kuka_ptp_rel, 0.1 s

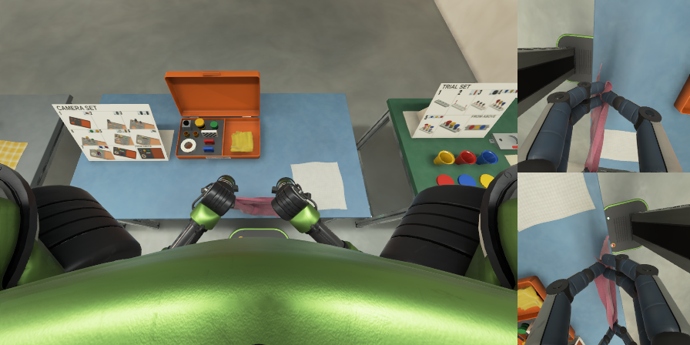R joints -48 -30 136 -29 -84 -128, 259 -89 202, -7 0 -100, -99 12 7, 0, tips 0 -7 143, 12 6 145, -12 5 145. L joints -38 -32 134 -23 -73 -141, 274 114 182, -7 0 -100, 100 0 -7, 0, tips 0 6 142, 12 -7 144, -12 -7 145. Torso joints 823. Base. Head 0 69. Camera 86 0 953, 36 0 -93, 0 -100 0

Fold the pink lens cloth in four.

R: PTP_REL {A1 0.48, A2 0.13, A3 -0.84, A4 -0.24, A5 1.18, A6 0.03}
R: GRIP(0.2)
L: PTP_REL {A1 0.16, A2 0.23, A3 -0.90, A4 -0.31, A5 1.06, A6 0.21}
